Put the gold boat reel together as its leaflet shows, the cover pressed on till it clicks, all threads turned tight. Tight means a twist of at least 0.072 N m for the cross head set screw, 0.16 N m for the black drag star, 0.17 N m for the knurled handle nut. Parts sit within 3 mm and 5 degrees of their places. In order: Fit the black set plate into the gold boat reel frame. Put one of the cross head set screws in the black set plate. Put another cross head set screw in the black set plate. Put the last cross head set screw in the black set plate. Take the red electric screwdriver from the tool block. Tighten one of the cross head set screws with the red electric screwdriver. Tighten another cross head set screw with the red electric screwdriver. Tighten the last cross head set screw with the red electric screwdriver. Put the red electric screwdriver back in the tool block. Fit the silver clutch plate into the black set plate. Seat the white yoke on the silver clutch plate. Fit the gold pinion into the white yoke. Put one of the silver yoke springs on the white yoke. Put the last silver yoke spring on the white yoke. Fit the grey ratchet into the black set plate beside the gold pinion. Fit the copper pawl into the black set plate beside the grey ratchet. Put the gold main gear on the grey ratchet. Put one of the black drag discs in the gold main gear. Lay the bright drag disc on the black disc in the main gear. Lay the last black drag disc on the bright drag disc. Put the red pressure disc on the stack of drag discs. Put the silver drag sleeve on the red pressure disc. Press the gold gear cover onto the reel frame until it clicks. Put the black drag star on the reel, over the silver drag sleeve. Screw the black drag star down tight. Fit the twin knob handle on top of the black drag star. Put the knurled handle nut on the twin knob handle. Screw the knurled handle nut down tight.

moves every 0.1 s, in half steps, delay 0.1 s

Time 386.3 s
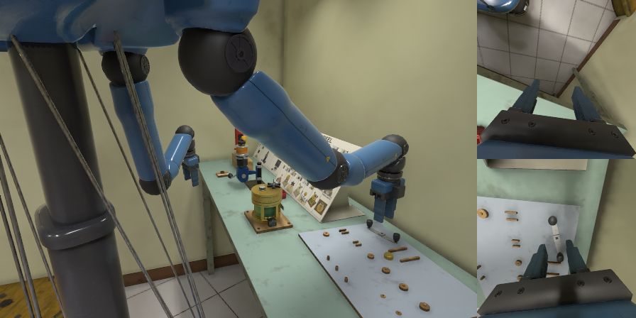C517 R611614451500600500588500547038e547553403 L441618550502599514440490579064e429582465

R500522500
R500510500
hold
hold
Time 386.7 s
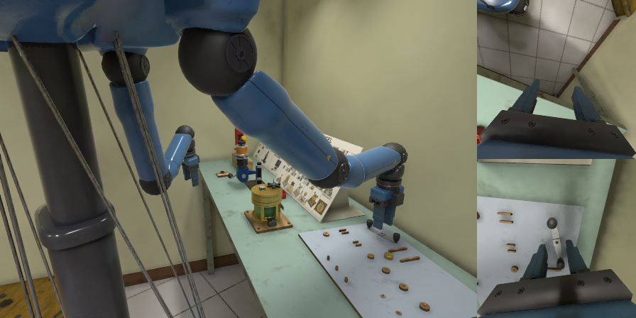C517 R611619452500600500588500547038e548552403 L441618550502599514440490579064e429582465

hold
hold
R501512498500500500486
R502524497
R502526497
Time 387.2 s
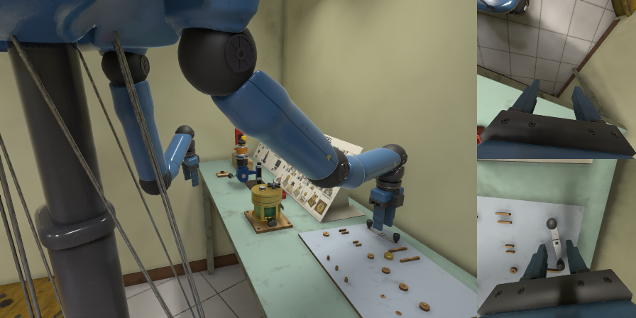C517 R611622451500600500588500547038e548552403 L441618550502599514440490579064e429582465

R501526498
R499526497
R498522499
R500512500
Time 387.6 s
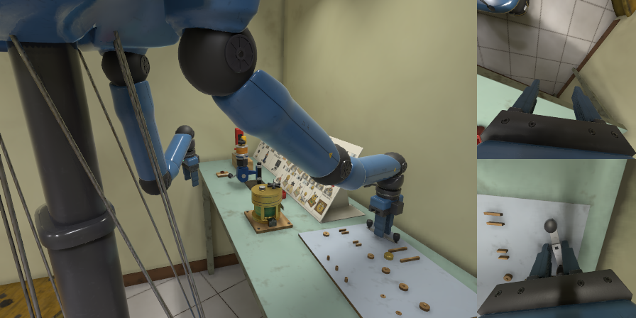C517 R611628451500600500588500547024e549550404 L441618550502599514440490579064e429582465

hold
hold
R500500500500500500486
hold
hold
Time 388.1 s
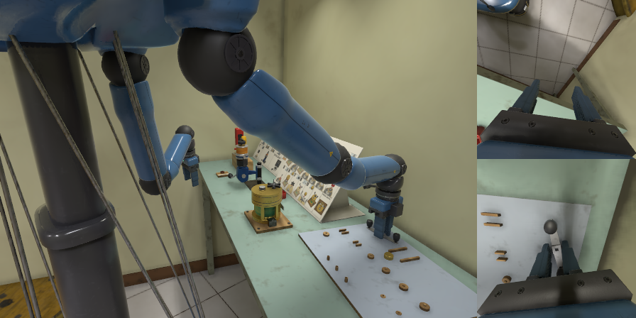C517 R611628451500600500588500547024e550550404 L441618550502599514440490579064e429582465

hold
hold
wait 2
R500500500500500500504
hold
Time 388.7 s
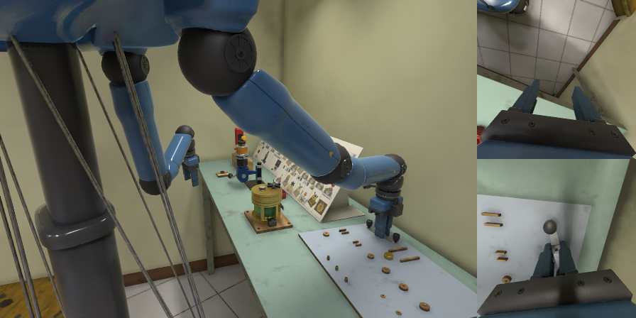C517 R611628451500600500588500547016e549550404 L441618550502599514440490579064e429582465

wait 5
R500496500 L501496498
R500486500e500486500 L501484498e500484500
R500470500e500468500 L500470500e500468500
R500456500e498462499 L498456499e499460502
R498448499e497466498 L498450499e501460503
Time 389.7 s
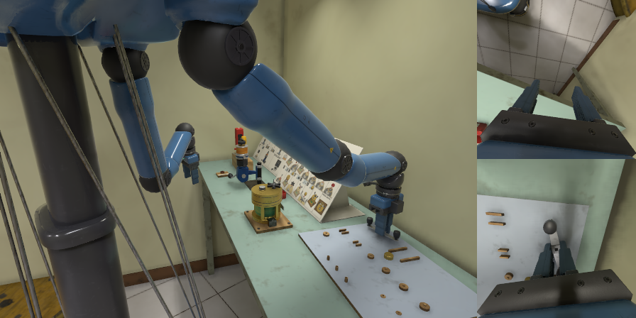C517 R611625451500600500588500547016e549547404 L442614550502599514440490579064e429578465

R498454499e497464498 L500456500e501460503
R500460500e498462499 L500460500e500460500
R500462500e500462500 L500462500e500462500
R501462498e500462500 L500462500e500462500
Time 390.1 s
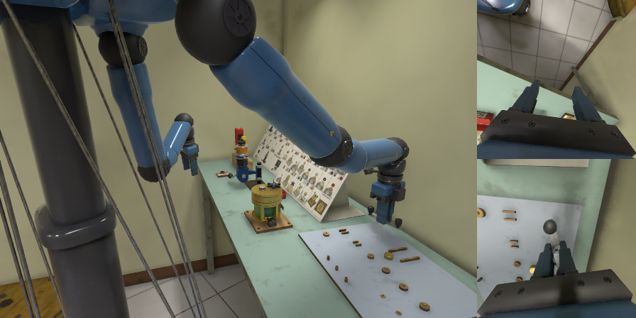C517 R611614451500600500588500547016e549538403 L441604550502599514440490579064e429570466

R501464498e500462500 L498464499e500462500
R500462500e500462500 L498464499e500462500
R498466499e500462500 L500466500e499462497
R498478499e502460501 L500478500e500464496
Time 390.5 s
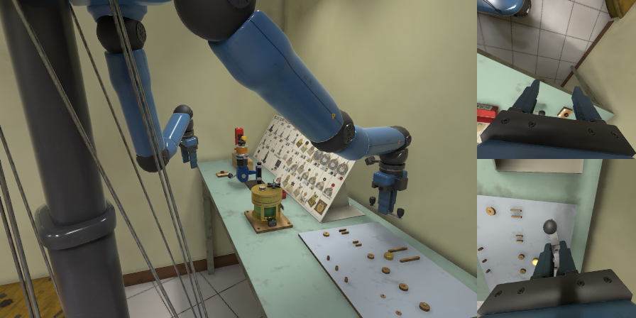C517 R611606451500600500588500547016e549530403 L441596550502599514440490579064e429561466

hold
hold
hold
hold
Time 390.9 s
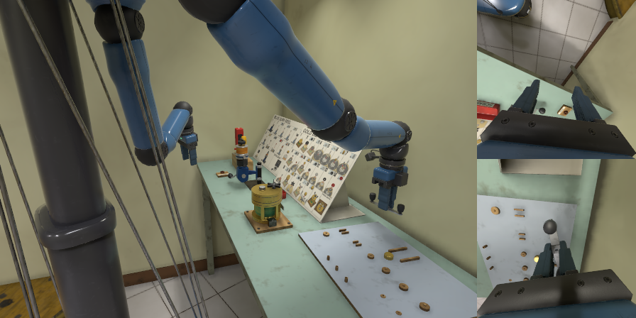C517 R611603451500600500588500547016e549525404 L441593550502599514440490579064e429557465

hold
R478494501500502500500
R455488501500504500500
R432486502500504500500
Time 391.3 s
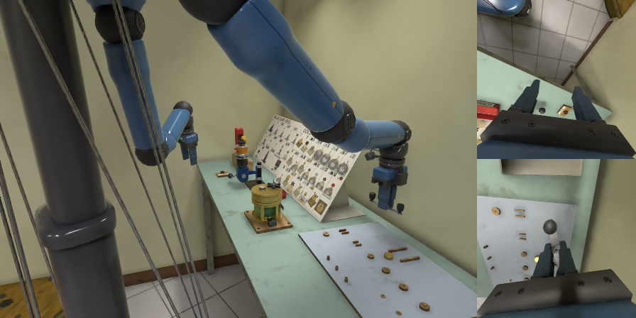C517 R609603451500600500588500547016e548527403 L442593550502599514440490579064e429557465

R416482509500504500500
R407480517500506500500
R401478526499508502500
R399478534499508502500
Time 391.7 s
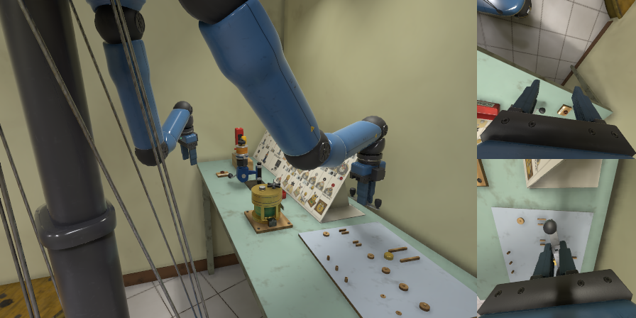C517 R592599453501600500590499543016e533540398 L441593550502599514440490579064e429557465

R401478539499506502500
R401478542499506502500
R402478545500508500500
R404476548502508501500
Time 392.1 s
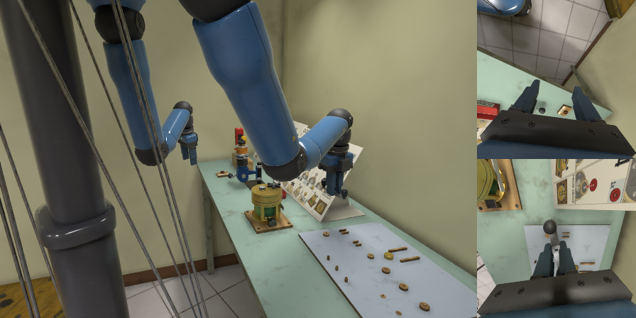C517 R570594461501600500592500539016e522546398 L441593550502599514440490579064e429557465

R406478549501506503500
R408480550499506502500
R410482551500506500500
R415486550502506501500
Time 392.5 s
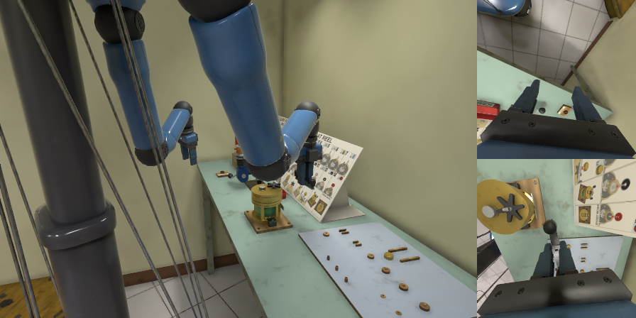C517 R549589472500600500594500533016e514546402 L441593550502599514440490579064e429557465

R424490546502506501500
R437494537500504500500
R452500527500504500500
R469508517
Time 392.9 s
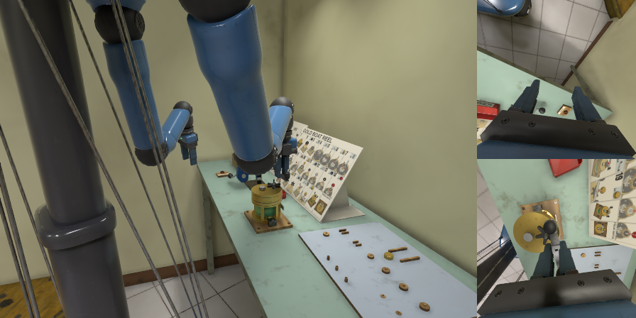C517 R532587482501600500596499530016e508544408 L441593550502599514440490579064e429557465

R486516508
R496512502
hold
hold
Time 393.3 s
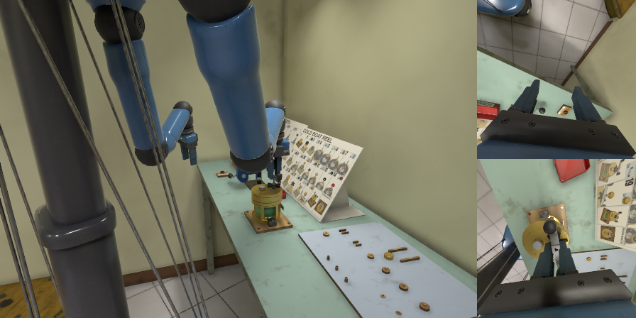C517 R528590485501600500596500528016e506544409 L441593550502599514440490579064e429557465

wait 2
R498500499
R499502497
R501506498500498500500
R501508498
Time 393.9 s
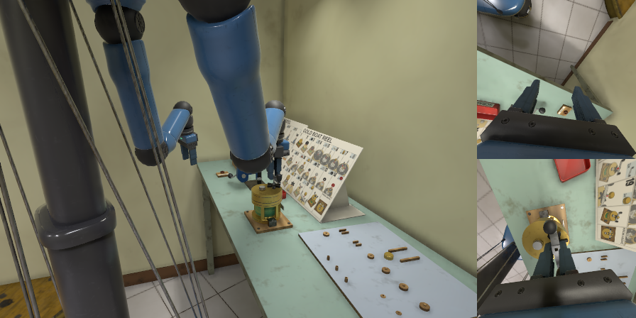C517 R528590485500600500596500528016e506544409 L441593550502599514440490579064e429557465

R500510500
R500510500
R500510500
R500510500
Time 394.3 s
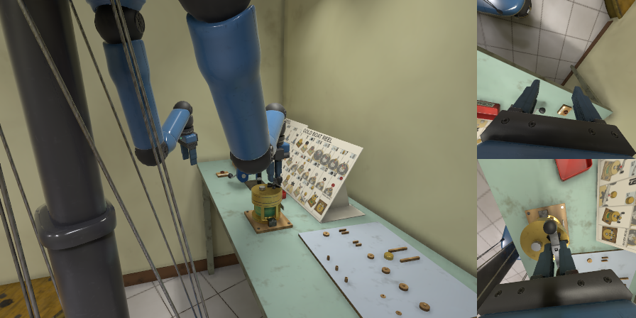C517 R528592484500600500596500529016e506544408 L441593550502599514440490579064e429557465

R500510500
R500500500
hold
hold
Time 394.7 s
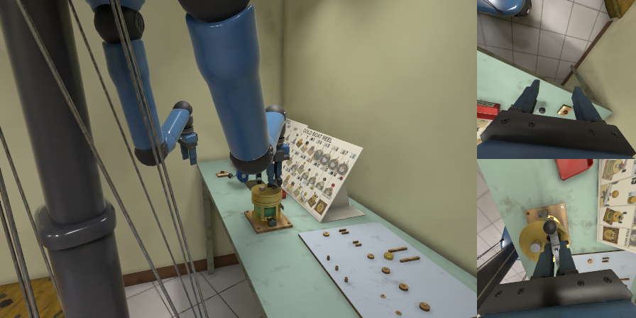C517 R528593484501600500596499529016e506545408 L441593550502599515440490579064e429557465

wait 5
R499502502
hold
hold
hold
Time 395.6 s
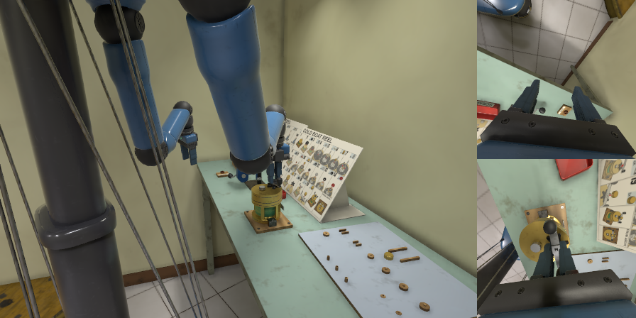C517 R528593484501600500596499529016e506544408 L441593550502599515440490579064e429557465

R497502501
R498502499
hold
R500500500
R502498501
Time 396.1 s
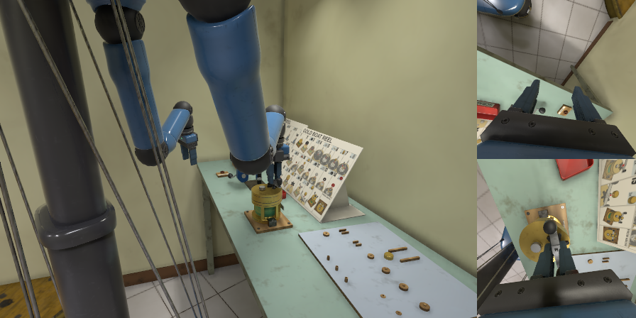C517 R528594484500600500596500529016e506545408 L441593550502599514440490579064e429557465

hold
R501500503
hold
R500500504
R498498503
R496498502
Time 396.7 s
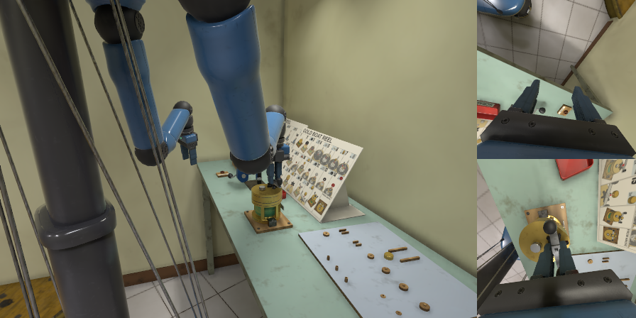C517 R528594484500600500596500529016e506544408 L441593550502599515440490579064e429557465

R497498501
R498498499
hold
R501500498
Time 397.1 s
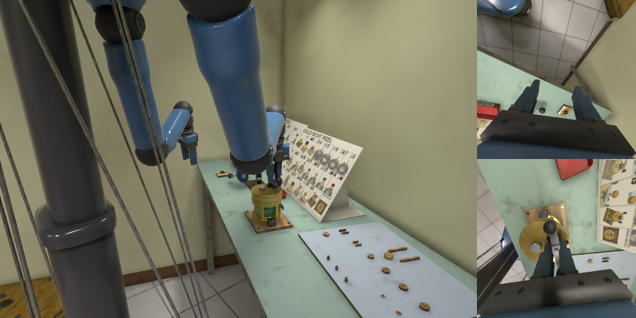C517 R528593484501600500596500529016e506545408 L442593550502599514440490579064e429557465

R502504501
R501506503
R499506502
R499506502
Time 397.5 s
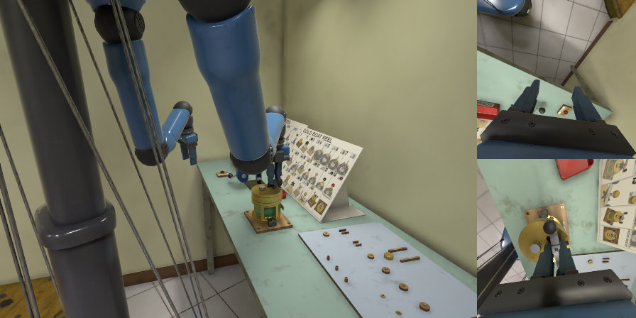C517 R528594484500600500596500529016e506545408 L441593550502599514440490579064e429557465

hold
hold
R500500500
hold
hold
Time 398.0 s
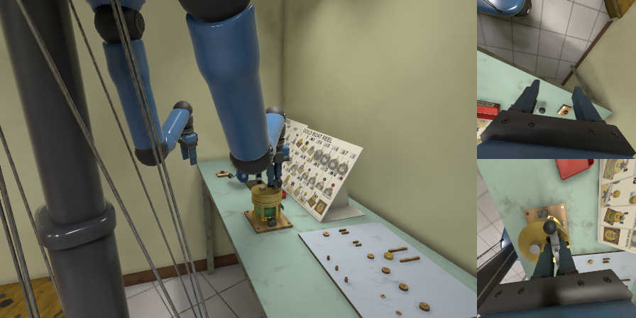C517 R528595484501600500596499529016e506545408 L441593550502599514440490579064e429557465

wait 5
R500500500500500500510
R500500500500500500505
hold
hold
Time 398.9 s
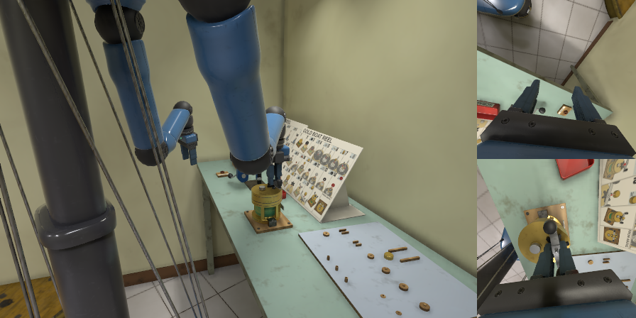C517 R528595484500600500596500529019e506545408 L441593550502599514440490579064e429557465

R500494500
R500478500
R500460500
R504452498500498500500
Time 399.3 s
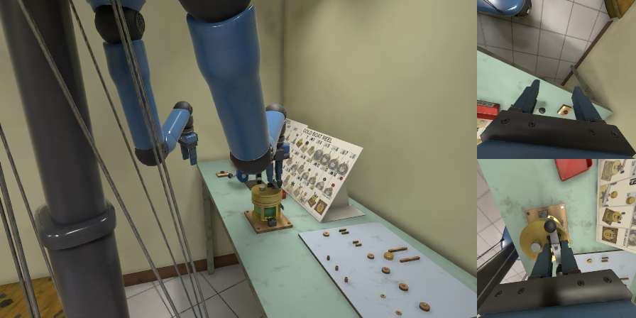C517 R528590484501600500596499529021e506544408 L441593550502599514440490579064e429557465

R510454494500492500525
R525470485499480502500
R542490476499468502500
R558502469500456500500
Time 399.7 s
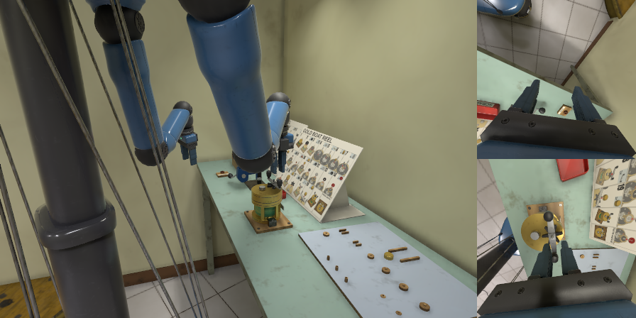C517 R532583482500600500592500540021e508544409 L441593550502599514440490579064e429557465

R569506462500448500500
R577510455500442500500
R582514451500436500500
R581524448498434499500
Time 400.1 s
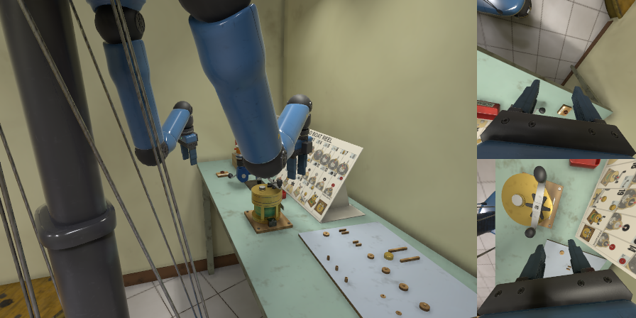C517 R548585473500600500568500574046e513545404 L441593550502599514440490579064e429557465

R581534445499434497500
R578540442501432498500
R577542441500432500500
R575540440498434499500
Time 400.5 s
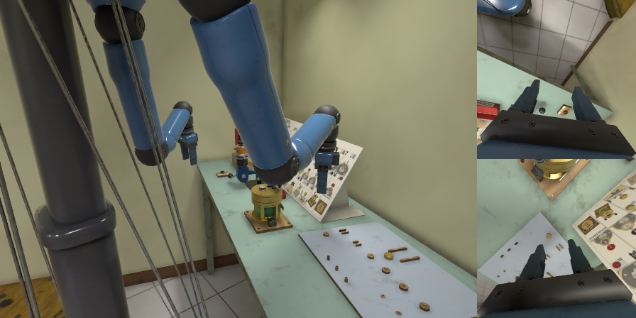C517 R566593461500600500522500597046e519547397 L441593550502599514440490579064e429557465

R572540436498434499500
R569542434500434500500
R567542433501434498500
R565540429501434498500
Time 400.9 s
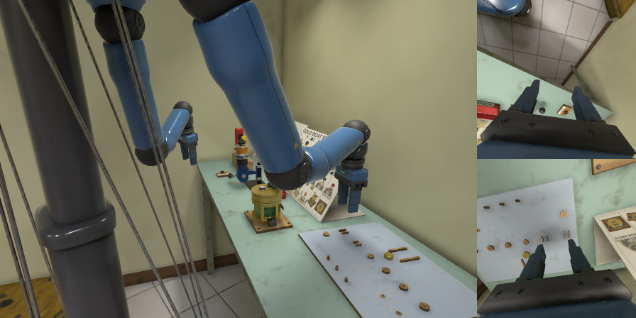C517 R582603446499600500472500596046e524548392 L441593550502599514440490579064e429557465

R563540428498434499500
R558536432498438499500
R553532438501444498500
R545530447501454498500
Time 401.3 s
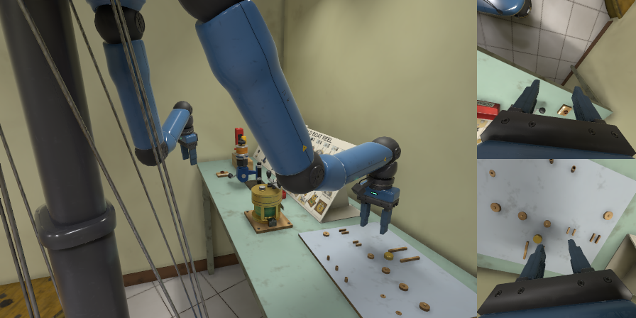C517 R597612429500600500427499568046e531547385 L441593550502599514440490579064e429557465

R533528459498464499500
R521524475498478499500
R510522487501490498500
R503514495501496498500
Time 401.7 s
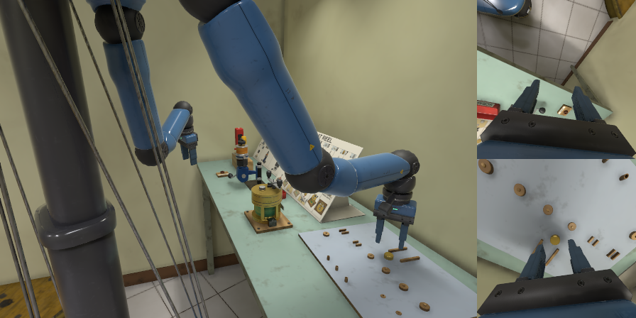C517 R602618423500600500415500553046e534546384 L441593550502599514440490579064e429557465

hold
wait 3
R500498500500500500486
hold
hold
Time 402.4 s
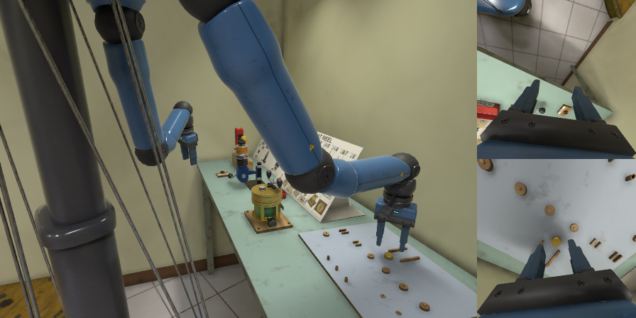C517 R602619423500600500415500552046e534546384 L441593550502599514440490579064e429557465

R500500500
hold
hold
R500502500
